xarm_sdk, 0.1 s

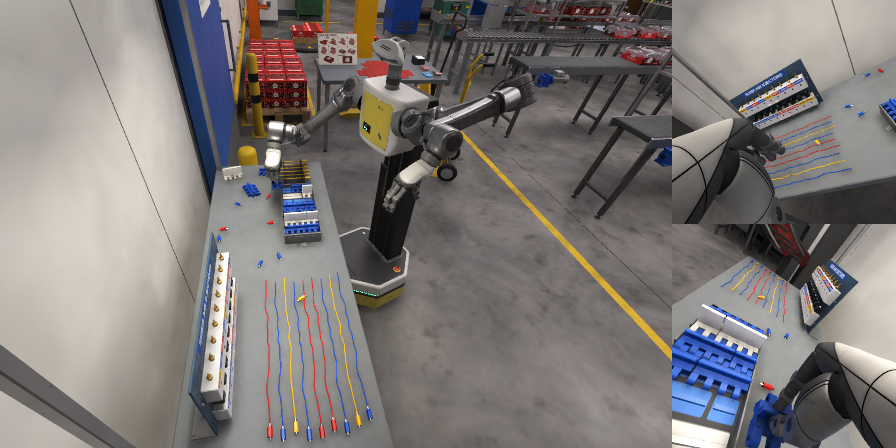R 606 -69 156, 1 1 -100, 60 80 2, 0, tips 17 39 134, 20 57 135, 7 48 68, -11 47 60. L 405 540 403, 0 0 -100, -100 0 0, 104, tips 9 10 133, 25 -112 135, 6 -113 135, -11 -113 131. Base. Camera 1056 1142 1066, -41 -61 -68, -86 51 5
right.set_servo_cartesian([606.1, -69.4, 156.0, 179.1, 0.3, 143.2])
right.set_gripper_position(0)
right.move_thumb(16.6, 38.7, 133.8)
right.move_index(19.8, 56.6, 135.2)
right.move_middle(6.8, 48.2, 68.3)
right.move_ring(-10.7, 46.9, 60.1)
left.set_servo_cartesian([404.6, 539.6, 403.1, -179.9, -0.2, -90.0])
left.set_gripper_position(850)
left.move_thumb(8.8, 10.0, 133.1)
left.move_index(24.9, -112.4, 134.8)
left.move_middle(6.5, -112.6, 135.3)
left.move_ring(-11.3, -113.2, 131.3)
base.move(0.0, 0.0, 0.0)

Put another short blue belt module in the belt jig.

right.set_servo_cartesian([586.7, -43.3, 155.2, 179.1, -0.2, 152.7])
right.move_thumb(22.6, 57.7, 126.8)
right.move_index(21.3, 37.9, 126.4)
right.move_middle(6.8, 48.0, 68.8)
right.move_ring(-10.7, 47.0, 60.0)
left.set_servo_cartesian([404.6, 539.6, 403.1, -179.9, -0.1, -90.0])
base.move(0.0, -0.1, 0.0)
